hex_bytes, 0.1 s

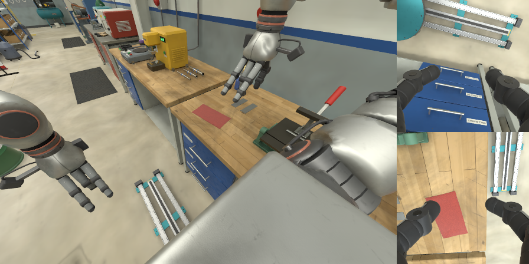R 166 208 391, 0 100 0, -79 0 -61, 47, tips 0 -33 145, 23 99 132, 0 31 147, -23 99 132. L -330 383 175, 0 100 0, -74 0 68, 48, tips 0 33 145, 23 -103 128, 0 -32 147, -23 -103 129. Base. Head -38 47. Camera 523, 0 73 69, 100 0 0

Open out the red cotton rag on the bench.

800800800800800800A018008008008008008008008008008008008008008008008008008009FE8008008008008008008008008008008008008158007EA800800
